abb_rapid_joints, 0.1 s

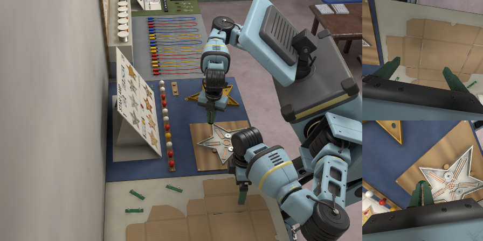R joints 131 32 -97 119 94 -84 18, 424 -100 74, 1 0 -100, -93 36 -1, 6. L joints 142 75 -92 135 -75 98 -120, 360 318 154, 0 0 -100, 0 100 0, 110. Torso joints 322. Base. Camera 569 1186 1222, -1 -74 -67, -100 0 1
T_ROB_R: MoveAbsJ [130.7,32.1,-97.5,119.5,93.6,-83.7,17.6], vmax, fine, tool0;
T_ROB_R: g_MoveTo 6.4;
T_ROB_L: MoveAbsJ [142.1,75.4,-92.4,134.7,-74.9,98.1,-119.7], vmax, fine, tool0;
T_ROB_L: g_MoveTo 110.0;
Set_torso [322.3];
Set_base [0.0,0.0,0.0];

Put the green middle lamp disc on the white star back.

T_ROB_R: MoveAbsJ [130.9,24.8,-97.0,121.7,94.0,-82.6,28.5], vmax, fine, tool0;
T_ROB_R: g_MoveTo 0.0;
T_ROB_L: MoveAbsJ [142.2,75.4,-92.3,134.7,-74.8,98.2,-119.7], vmax, fine, tool0;
